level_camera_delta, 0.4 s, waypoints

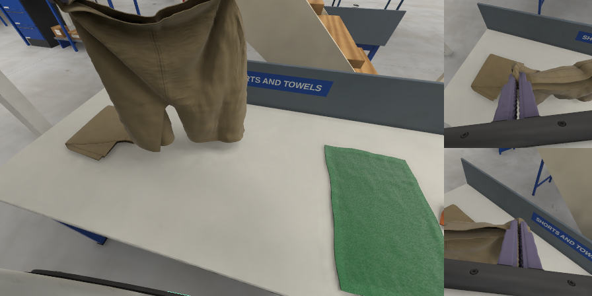R 18 50 466, -28 55 78, 94 0 33, 4. L -262 48 368, -17 70 69, 97 0 24, 5. Base. Head 9 49. Camera 1367, 0 75 66, 100 0 0

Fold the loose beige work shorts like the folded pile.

R432505532514482506499 L486505438500472501495 B500500500
